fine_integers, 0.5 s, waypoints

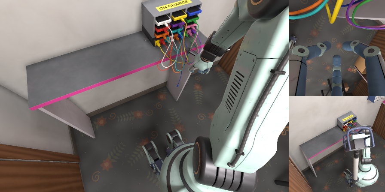R 351 -287 813, 25 -21 -95, -7 -98 20, 26, tips 0 -21 147, 18 11 146, -18 11 147. Base. Head -25 62. Camera 40 183 1389, 43 -20 -88, -42 -91 0
35064,-28653,81278,29099,-671,3757,2647,0,-2136,14679,1828,1079,14641,-1828,1055,14684,0,0,0,-4361,10809

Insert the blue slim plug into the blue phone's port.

35097,-28915,72116,26186,8940,2404,2682,0,-2137,14683,1750,1151,14624,-1831,1077,14699,15,0,3,-4340,10791
